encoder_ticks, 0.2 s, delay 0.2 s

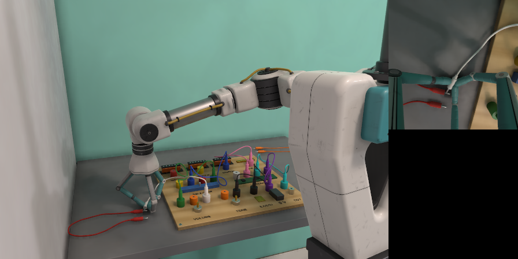R joints 87 -5 -103 79 86 -77 -154, 539 198 -23, -1 0 -100, -50 -86 1, 5, tips 0 -11 164, 5 7 165, -4 7 164. Torso joints 334. Base. Camera -262 416 516, 86 -40 -31, -43 -90 -1
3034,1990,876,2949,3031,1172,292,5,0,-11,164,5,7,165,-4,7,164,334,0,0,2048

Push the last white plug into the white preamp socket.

3060,1997,900,2968,3049,1147,297,0,0,3,157,-7,-4,156,7,-4,156,334,0,0,2048
